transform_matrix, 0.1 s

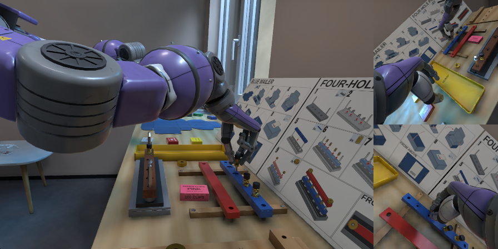R 667 -15 66, 0 0 -100, 99 13 0, 3, tips 15 36 124, 24 53 124, 7 56 125, -10 43 56. L 495 247 133, 0 0 -100, -89 45 0, 36, tips 15 -21 124, 24 -72 125, 6 -72 125, -10 -40 66. Base. Camera 448 -521 247, 18 97 -19, 98 -18 4
right matrix: -0.133 0.991 -0.003 0.667 0.991 0.133 0.000 -0.015 0.001 -0.003 -1.000 0.066; gripper: 0.003; thumb: 0.015 0.036 0.124; index: 0.024 0.053 0.124; middle: 0.007 0.056 0.125; ring: -0.010 0.043 0.056
left matrix: -0.449 -0.893 0.002 0.495 -0.893 0.449 0.004 0.247 -0.005 0.001 -1.000 0.133; gripper: 0.036; thumb: 0.015 -0.021 0.124; index: 0.024 -0.072 0.125; middle: 0.006 -0.072 0.125; ring: -0.010 -0.040 0.066
base: 0.000 0.000 0.000

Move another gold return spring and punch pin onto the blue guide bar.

right matrix: -0.133 0.991 -0.003 0.667 0.991 0.133 0.000 -0.015 0.000 -0.003 -1.000 0.062; gripper: 0.000; thumb: 0.015 0.046 0.121; index: 0.023 0.050 0.124; middle: 0.006 0.051 0.122
left matrix: -0.449 -0.893 0.002 0.496 -0.893 0.449 0.005 0.247 -0.005 0.001 -1.000 0.133; index: 0.023 -0.073 0.125; ring: -0.010 -0.041 0.066
